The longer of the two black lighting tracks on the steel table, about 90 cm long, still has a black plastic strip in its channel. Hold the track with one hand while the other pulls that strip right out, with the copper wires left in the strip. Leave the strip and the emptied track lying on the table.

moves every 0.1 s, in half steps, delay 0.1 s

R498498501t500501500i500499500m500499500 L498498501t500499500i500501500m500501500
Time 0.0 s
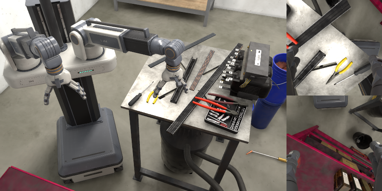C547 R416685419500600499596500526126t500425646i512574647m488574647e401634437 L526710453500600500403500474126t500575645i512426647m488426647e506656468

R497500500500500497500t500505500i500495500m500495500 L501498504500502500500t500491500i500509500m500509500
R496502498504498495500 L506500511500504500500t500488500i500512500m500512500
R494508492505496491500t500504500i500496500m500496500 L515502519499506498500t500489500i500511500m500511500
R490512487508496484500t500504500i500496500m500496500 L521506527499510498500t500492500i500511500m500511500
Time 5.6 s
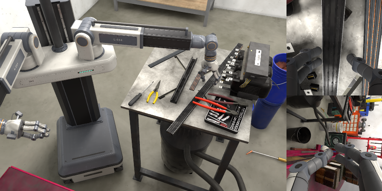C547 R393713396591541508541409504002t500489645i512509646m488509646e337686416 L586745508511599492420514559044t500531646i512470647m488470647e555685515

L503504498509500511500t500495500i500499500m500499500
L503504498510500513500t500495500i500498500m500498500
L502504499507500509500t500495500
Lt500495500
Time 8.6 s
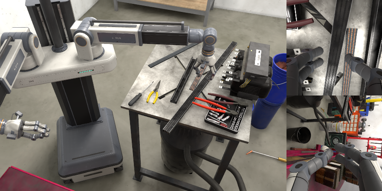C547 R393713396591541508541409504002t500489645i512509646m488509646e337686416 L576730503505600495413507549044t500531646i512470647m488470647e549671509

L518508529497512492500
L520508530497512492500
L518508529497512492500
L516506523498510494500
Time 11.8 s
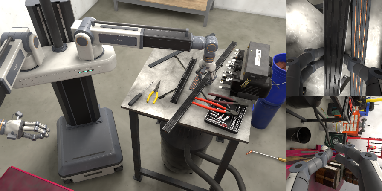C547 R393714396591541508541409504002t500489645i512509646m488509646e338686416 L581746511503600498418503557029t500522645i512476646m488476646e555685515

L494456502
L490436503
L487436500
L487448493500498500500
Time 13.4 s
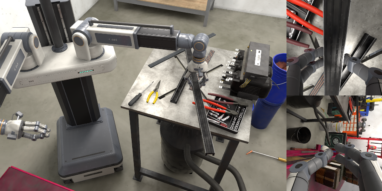C547 R393714396591541508541409504002t500489645i512509646m488509646e338686416 L559722478504600495400504497029t500522645i512476646m488476646e535666491

L459470421497460500500
L459470421497460500500
L459470421497460500500
L459470418497460500500
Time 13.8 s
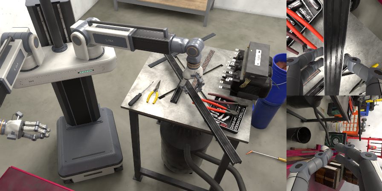C547 R393714396591541508541409504002t500489645i512509646m488509646e338686416 L551717461506600495405504470029t500522645i512476646m488476646e527661478

L456470418497458500500
L455470416499458498500
L452470416499458498500
L451470414499460498500
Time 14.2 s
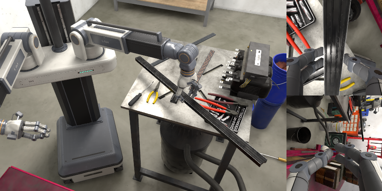C547 R393714396591541508541409504002t500489645i512509646m488509646e338686416 L543712444508600495417504444029t500522645i512476646m488476646e519657463

L451472417499460498500
L449472418499460498500
L452472426497458500500
L457472435497458500500
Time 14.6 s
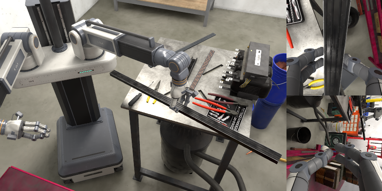C547 R393714396591541508541409504002t500489645i512509646m488509646e338686416 L532707425510599497439504421029t500522645i512476646m488476646e508652444

L464474450499460498500
L467474460499460498500
L472472474499460498500
L475472481499460498500
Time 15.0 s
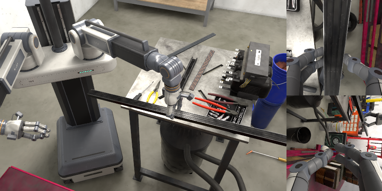C547 R393714396591541508541409504002t500489645i512509646m488509646e338686416 L525703416512599499464504407029t500522645i512476646m488476646e502649435

L477474487499460498500
L476474488499460498500
L473474488500460497500
L473476488500462497500
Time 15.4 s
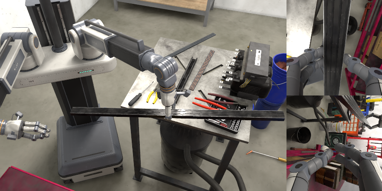C547 R393714396591541508541409504002t500489645i512509646m488509646e338686416 L522699413513599502488503401029t500522645i512476646m488476646e499646432

L477480490500470500500
L484484495500478500500
L490488497500488500500
hold
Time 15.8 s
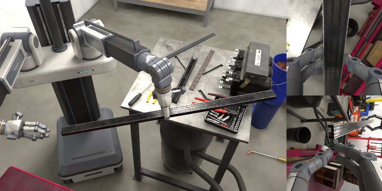C547 R393714396591541508541409504002t500489645i512509646m488509646e338686416 L517696411513599505509504400029t500522645i512476646m488476646e495643428

hold
hold
hold
hold
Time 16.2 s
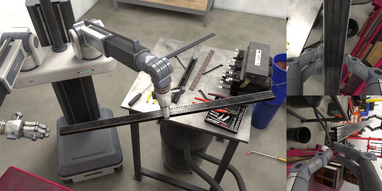C547 R393714396591541508541409504002t500489645i512509646m488509646e338686416 L517696411513599505509504400029t500522645i512476646m488476646e495643427

R498496504
Lt500477490m500521492
hold
hold
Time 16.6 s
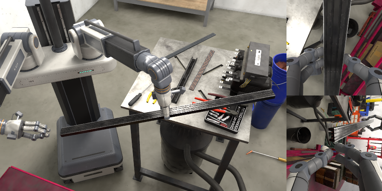C547 R393714396591541508541409504002t500489645i512509646m488509646e338686417 L517696411513599505509504400029t500522645i512476646m488476646e495643427

R506506511500500497500
R516514521501502494500
R526520530501502492500
R532520531503502490500
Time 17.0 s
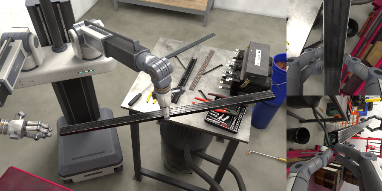C547 R395716399592539507539408503002t500489645i512509646m488509646e338688418 L517696411513599505509504400029t500522645i512476646m488476646e495643427

R531516524
R531506514500500497500
R526500508
R518500504
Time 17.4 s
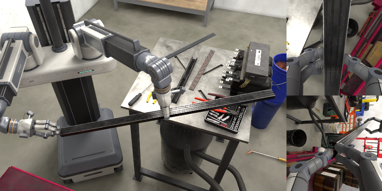C547 R402719403593535507535406502002t500489645i512509646m488509646e343692423 L517696411513599505509504400029t500522645i512476646m488476646e495643427

R512498503
R512496503
R512494503
R512494503
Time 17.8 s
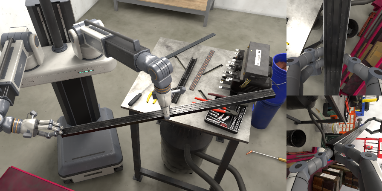C547 R405719403593536507536407502003t500488646i512509646m488509646e346692423 L518696411514599505509504400029t500522645i512476646m488476646e495643427

R515492503
R518492504
R522492506499500496500t500503499
R522494506499500493500t500504499
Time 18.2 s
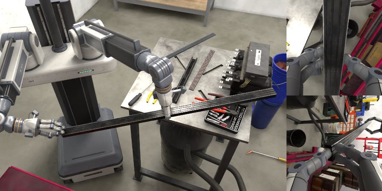C547 R407718403593536507536407502005t500487646i512509646m488509646e347692423 L519696411514599505509504400029t500522645i512476646m488476646e496643428

hold
Ri500499500m500499500
Rt500506498i500497499m500497499
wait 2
R512496503501500492500
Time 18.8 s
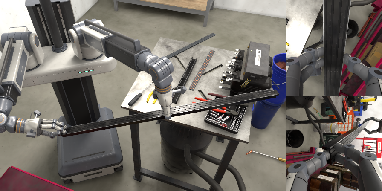C547 R409718403594534507534406502003t500488645i512508646m488508646e348693423 L518696411514599505509504400029t500522645i512476646m488476646e496643428

R518496504502500483500
R522494506502498480500
R525494506501498482500
R525492506499500486500
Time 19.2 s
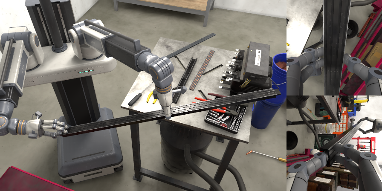C547 R411718403597523508523403501001t500488645i512507645m488507645e349697423 L519696411514599505509504400029t500522645i512476646m488476646e496643428

R524494504500500490500 L488496501
R522492506
R521492504
R516494505500500497500
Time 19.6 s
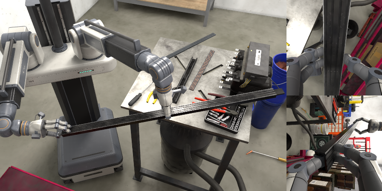C547 R414717403598520507520402501001t500489645i512507645m488507645e350699423 L519696412514599505509504400029t500522645i512476646m488476646e496643428

hold
hold
hold
Rt500502499m500499500 L487496500500500500500
R505496504t500499500i500499500m500499500 L487496500500500497500
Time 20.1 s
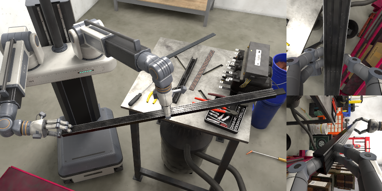C547 R415717403598519507519402500001t500489645i512507645m488507645e351699423 L519696412514599505509504400029t500522645i512476646m488476646e496643428

R490498503t500498500i500502500m500502500
R470502500t500498500i500503500m500503500 L490496500500500497500
R439508499t500497500i500505500m500505500 L493496501499500496500
R415510495t500493500i500510500m500510500 L497494502499500496500
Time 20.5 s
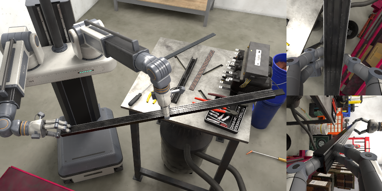C547 R411717403598519507519402500005t500486645i512509645m488509645e347700423 L517696411516598505509504401029t500522645i512476646m488476646e493644427

R415508495i500509501m500509501
R438502498t500496501i500507501m500507501 L500494503
R482500506499498498500i500504501m500504501 L503496508500504500500
R524500514500496497500 L508498514500510500500
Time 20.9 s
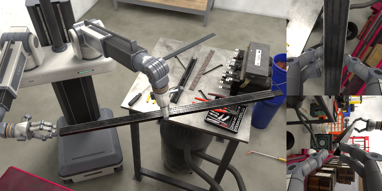C547 R397719402598518507518402500020t500480645i512517646m488518646e337701422 L517696411518598505509504401029t500522645i512476646m488477646e493644428

R555500518501494494500t500499500 L517500522500516500500
R566500520501496494500i500501500 L522504528500520500500
R570502519501496494500 L531506537501528502500
R570500522501496494500 L536506543500532503500
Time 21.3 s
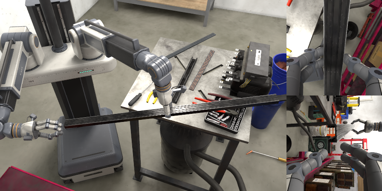C547 R406720405598516510516401501023t500479646i512519646m488519647e344703423 L521697415518598504500504400029t500522645i512476646m488477646e495645432

R569500520499496496500 L536506543500534503500
R569500520499496496500 L529506541500532503500
R569502520501496494500 L525506536501528502500
R569502520501496494500 L525504532501522502500
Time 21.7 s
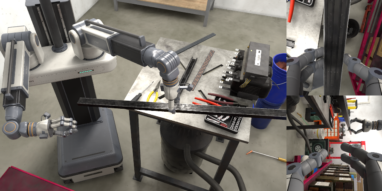C547 R420720409598512513512401501024t500479646i512520646m488519647e355705424 L528700423516599500477504403029t500522645i512477646m488477646e501647440

R569502520501496494500 L527504535501522502500
R570500519501496494500 L530506542500526503500
R570500519501496494500 L534510550500532503500
R569500520501496494500 L537510555501536502500
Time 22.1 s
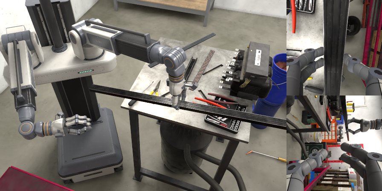C547 R437721413598508517508400500024t500479646i512520646m488519647e370708425 L534703431514599497458504409029t500522645i512476646m488477646e509649450

R569502520501496494500 L536510556502538503500
R569500520501496494500 L534508557502540503500
R569500520501496494500 L533508558502540503500
R568500518501496494500 L531508560502540503500
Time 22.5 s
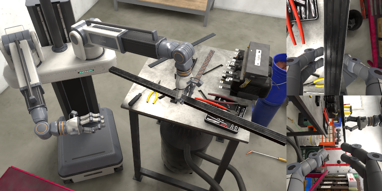C547 R451722417598504520504400500024t500479646i512520646m488519647e382711426 L542706442511599495435504424029t500523645i512476646m488477646e517652460

R568502518499496496500 L527508560504538502500
R568502518499496496500 L523508563504540502500t500477491i500522492m500518493
R556500517501496494500 L520508565504542502500i500525491
R543500513 L517508568505544504500
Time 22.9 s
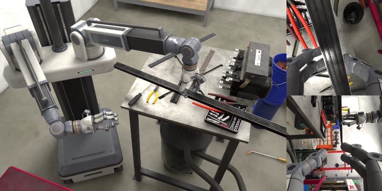C547 R465723420597501523501400500024t500479646i512520646m488519647e394713426 L549708453509599495418504443032t500524645i512470647m488479646e523654470

R522498508 L513506569505544504500m500516494
L511506570505546504500i500530491m500515494
L510506571506548501500
L508506572506552501500t500470488m500514495
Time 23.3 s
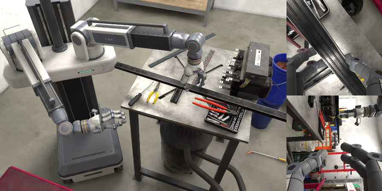C547 R470723422597500524500400500024t500479646i512520646m488519647e397714427 L553711465506600495407503463043t500529647i512459648m488479646e528656480

L506506574506556501500m500512496
L505506575506562501500
L504506578507570499500t500462486m500518494
L504506580507578499500
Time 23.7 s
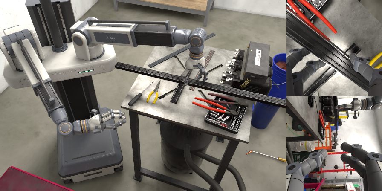C547 R470723422597500523500400500024t500479646i512520646m488519647e397714427 L556713476504600495403503476059t500539647i512447648m488477646e530657488

L503506586507584499500
L499508590509606498500
L496494498500500500500
hold
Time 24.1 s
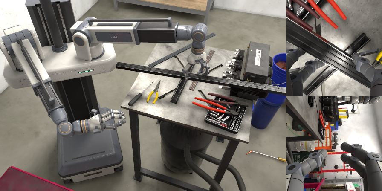C547 R470723422597500523500400500024t500479646i512520646m488519647e397714427 L559715488503600496404502472068t500543647i512439647m488476646e533659497

hold
L490488475499504498500
hold
hold
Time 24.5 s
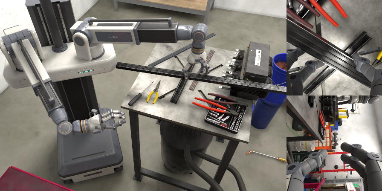C547 R470723422597500523500400500024t500479646i512520646m488519647e397714427 L559715484503600496405502469063t500541647i512445648m488477646e533659494

L496492501499522498500i500544492m500520493
L496492498500530497500t500471489i500529494m500523491
L495494496500534497500i500517496m500526489
Lt500479492i500515495m500527489
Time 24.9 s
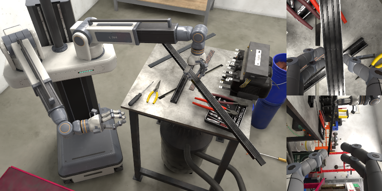C547 R470723422597500523500400500024t500479646i512520646m488519647e397714427 L558714484504600496406502467027t500522644i512481645m488475647e532659494

L496494501500506500500
L497494502500494500500t500481493m500529488
L496494501500490497500
L494494499500488497500t500480493i500503500m500531488
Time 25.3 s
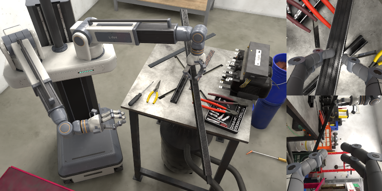C547 R470723422597500523500400500024t500479646i512520646m488519647e397714427 L558714484503600496404502471020t500521644i512494641m488474647e532659494

L494494499502486499500
L496494501500486500500
L497494502500490500500
hold
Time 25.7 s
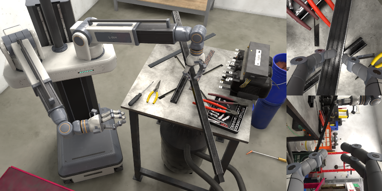C547 R470723422597500523500400500024t500479646i512520646m488519647e397714427 L557714484504600496407503463019t500521645i512496641m488474647e531659494

Lt500478491m500533486
hold
L498494501500498500500
Lt500477491i500501500m500534486
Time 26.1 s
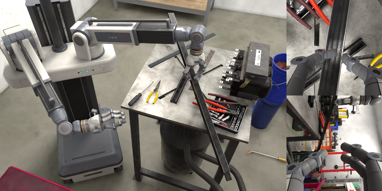C547 R470723422597500523500400500024t500479646i512520646m488519647e397714427 L557714484504600496408503462018t500521645i512496641m488474647e531658494

hold
L496494501
L494494502502502499500
L495494504502506499500
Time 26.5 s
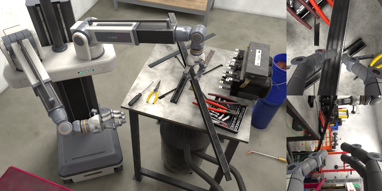C547 R470723422597500523500400500024t500479646i512520646m488519647e397714427 L557714484504600496408502461018t500521645i512497641m488474647e531658494

L496494508502508499500
L496494511502512499500
L497494515503514500500
L499496518503518500500t500478491m500534485
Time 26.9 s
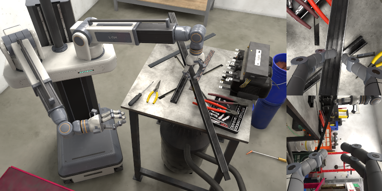C547 R470723422597500523500400500024t500479646i512520646m488519647e397714427 L557714485504600497406503467018t500521646i512497641m488474647e531658494

L502496522502520499500
L506498524499524498500
L508498524498526497500
L512502526496528495500
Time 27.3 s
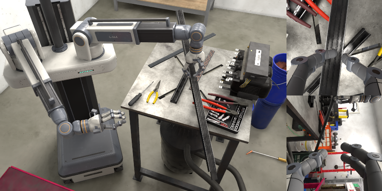C547 R470723422597500523500400500024t500479646i512520646m488519647e397714427 L557714489504600497402504480018t500521646i512497641m488475647e531659497

L514504527496530495500
L516506531495532496500
L519508531492532496500
L520512532489532496500
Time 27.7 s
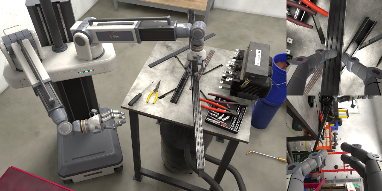C547 R470723422597500523500400500024t500479646i512520646m488519647e397714427 L561716494506600493400506501018t500521646i512497641m488475647e533660504

L519514534488532497500
L520514535488532497500
L521516534486530498500
L523518533487530500500
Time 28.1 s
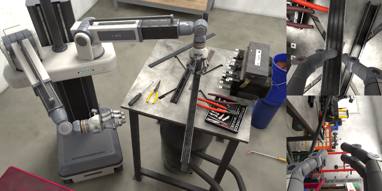C547 R470723422597500523500400500024t500479646i512520646m488519647e397714427 L566721501505598483404510525018t500521646i512497641m488475647e539665516

L523520533487528500500t500479492m500532486
L525518532487526500500t500478491m500534484
L525520529486522501500t500479492m500532486
L525522529486520501500
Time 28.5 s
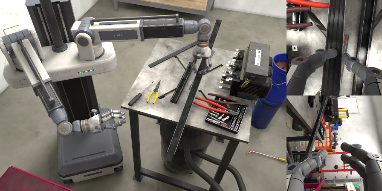C547 R470723422597500523500400500024t500479646i512520646m488519647e397714427 L571726507501596473410513542018t500521646i512497641m488476647e547670526

L524522527487518500500
L524522524487514500500
L524520522487510500500
L522522518488506501500
